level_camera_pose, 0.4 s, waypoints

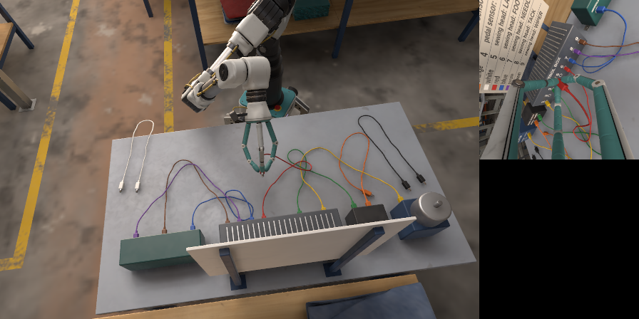R 21 842 435, 5 65 -76, -4 76 65, 8, tips 0 -7 197, 11 5 199, -11 2 199. Base. Camera 1039, -5 87 49, 100 6 0
R505710359505565424496576565008t500500500i500500500m500500500 B500500500

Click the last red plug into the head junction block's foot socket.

R477708355507562422495578562012t500515494i477487489m525490489
